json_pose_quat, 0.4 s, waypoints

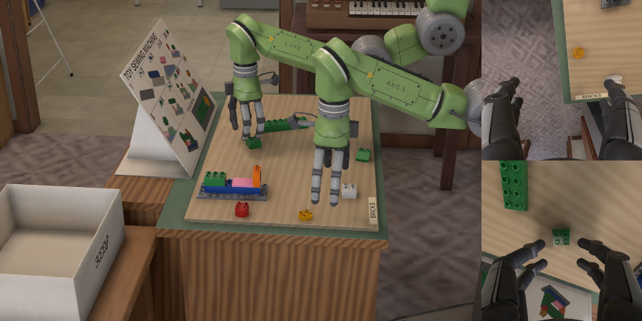R 529 -350 62, 0 0 -100, -9 100 0, 50, tips 18 -33 146, 18 33 147, -18 33 146, -18 -33 146. L 467 72 135, 0 0 -100, -51 -86 0, 126, tips 18 74 147, 18 -74 147, -18 -74 147, -18 74 147. Base. Camera 968 1285 891, -22 -85 -48, -97 26 -2
{"right": {"position": [0.529, -0.350, 0.062], "rotation": [0.000, 0.045, -0.999, -0.002], "gripper": 0.050, "thumb": [0.018, -0.033, 0.146], "index": [0.018, 0.033, 0.147], "middle": [-0.018, 0.033, 0.146], "ring": [-0.018, -0.033, 0.146]}, "left": {"position": [0.467, 0.072, 0.135], "rotation": [0.000, 0.965, -0.262, 0.000], "gripper": 0.126, "thumb": [0.018, 0.074, 0.147], "index": [0.018, -0.074, 0.147], "middle": [-0.018, -0.074, 0.147], "ring": [-0.018, 0.074, 0.147]}, "base": [0.000, 0.000, 0.000]}

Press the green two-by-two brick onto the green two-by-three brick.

{"right": {"position": [0.529, -0.349, 0.035], "rotation": [-0.001, 0.049, -0.999, 0.001]}, "left": {"position": [0.468, 0.071, 0.135], "rotation": [0.001, 0.965, -0.262, 0.000]}}
